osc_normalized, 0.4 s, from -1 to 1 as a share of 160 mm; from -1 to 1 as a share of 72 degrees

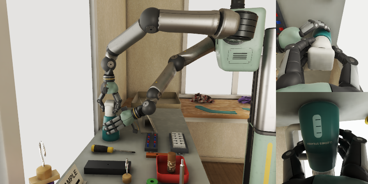R 664 201 71, 88 13 -45, -15 99 0, 72, tips 0 -47 145, 23 46 146, 0 42 147, -23 35 146. L 660 200 162, 0 0 -100, 99 11 0, 51, tips 0 33 144, 23 -26 146, 0 -36 146, -23 -27 146. Base. Camera 224 1163 436, 28 -95 -17, -96 -28 0

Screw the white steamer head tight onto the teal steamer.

[0.000, 0.000, 0.000, 0.000, 0.000, 0.000, 0.09, 0.000, 0.000, 0.000, 0.000, 0.000, 0.000, 0.000, 0.000, 0.000, 0.000, 0.000, 0.000, 0.006, -0.016, -0.003, 0.002, 0.002, -0.665, 0.42, 0.000, 0.000, 0.000, 0.000, 0.000, 0.000, 0.000, 0.000, 0.000, 0.000, 0.000, 0.000, 0.000, 0.000, 0.000]
